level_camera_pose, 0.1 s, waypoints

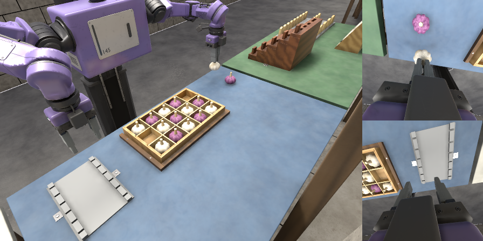R -282 409 399, 0 100 0, -69 0 -72, 60. L 141 470 982, 0 100 0, -69 0 -72, 8. Base. Camera 582, -3 66 75, 100 5 0
R429602350500600500431500428060 L535618496500600500431500428008 B500500500

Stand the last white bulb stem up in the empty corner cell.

L522616478500600500431500428005
